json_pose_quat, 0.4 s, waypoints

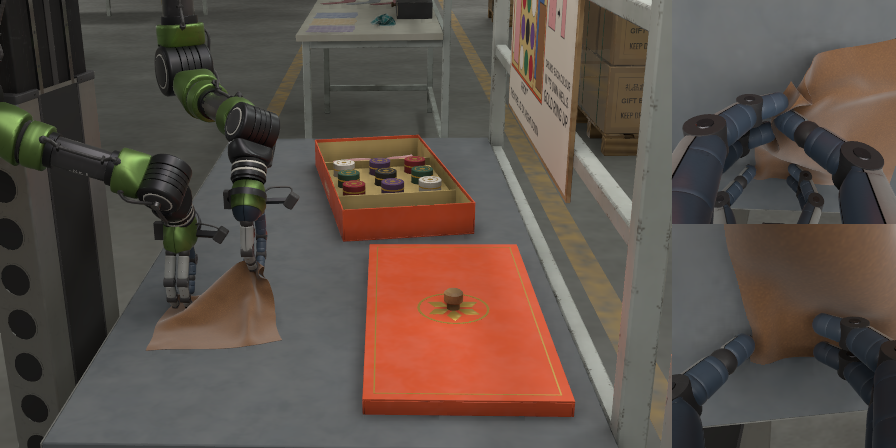R 230 -111 820, 0 -1 -100, 22 -97 1, 42, tips 0 -31 146, 12 29 147, -12 29 147. L 354 -89 882, 1 1 -100, 22 -97 -1, 0, tips 0 2 144, 12 -6 147, -12 -12 143. Base. Camera 958 -1426 1480, -30 89 -34, 95 31 -2
{"right": {"position": [0.230, -0.111, 0.820], "rotation": [0.006, 0.994, 0.112, 0.000], "gripper": 0.042, "thumb": [0.000, -0.031, 0.146], "index": [0.012, 0.029, 0.147], "middle": [-0.012, 0.029, 0.147]}, "left": {"position": [0.354, -0.089, 0.882], "rotation": [0.005, -0.994, -0.112, -0.003], "gripper": 0.000, "thumb": [0.000, 0.002, 0.144], "index": [0.012, -0.006, 0.147], "middle": [-0.012, -0.012, 0.143]}, "base": [0.000, 0.000, 0.000]}

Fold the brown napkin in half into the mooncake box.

{"right": {"position": [0.230, -0.111, 0.816], "gripper": 0.043}, "left": {"thumb": [0.000, -0.020, 0.130], "index": [0.012, 0.017, 0.135], "middle": [-0.012, -0.004, 0.140]}}
